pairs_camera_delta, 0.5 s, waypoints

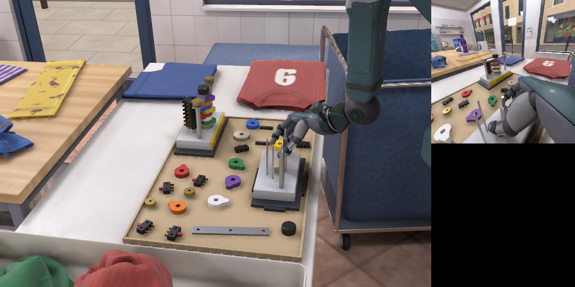R 153 7 1316, -65 71 26, -20 -49 85, 30, tips 15 15 124, 15 78 125, 7 43 74. Base. Camera 805, -5 -86 -52

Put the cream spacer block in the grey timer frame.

position x=+3 y=+41 z=+24 rotation rx=-0.2 ry=-0.4 rz=+3.4 grip=+1 thumb thumb_x=+0 thumb_y=+0 thumb_z=+0 index index_x=+0 index_y=+0 index_z=+0 middle middle_x=+0 middle_y=+0 middle_z=-1 | base forward=+0 left=+0 turn_left=+0.0
